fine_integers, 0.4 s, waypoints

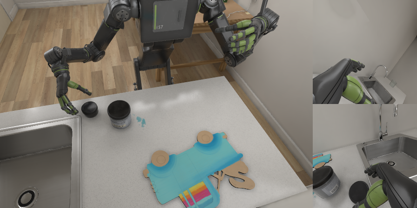R 359 -458 72, 39 60 -70, 85 -53 1, 92, tips 15 -6 124, 21 100 125, 4 101 125, -12 101 122, -28 101 104. L 441 70 369, -13 -97 -20, -95 18 -26, 96, tips 15 12 123, 21 -106 124, 4 -106 125, -13 -107 122, -28 -104 102. Camera 886 -292 662, -59 19 -78, 26 97 4
35903,-45809,7244,-22710,-12582,-9655,9176,1513,-625,12427,2102,9993,12533,402,10108,12528,-1245,10098,12164,-2817,10104,10415,44126,6959,36930,10685,-16209,11936,9600,1502,1195,12310,2111,-10563,12425,397,-10616,12531,-1256,-10692,12153,-2814,-10436,10223

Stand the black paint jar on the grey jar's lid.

37306,-43383,3373,-22708,-12788,-9449,9184,1517,-621,12410,2103,9960,12530,401,10054,12528,-1251,10056,12169,-2814,10135,10423,44142,7007,36925,10672,-16208,11951,9600,1500,1195,12310,2112,-10562,12425,397,-10616,12531,-1257,-10692,12153,-2815,-10436,10223
